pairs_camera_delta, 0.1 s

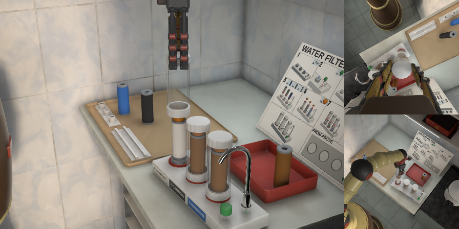R 16 -139 1107, 2 90 43, 2 -43 90, 54. Base. Camera 1471, -1 -91 -42

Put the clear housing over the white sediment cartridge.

position x=+1 y=+19 z=+10 rotation rx=+0.0 ry=+0.0 rz=-0.1 grip=-9 | base forward=+0 left=+0 turn_left=+0.0
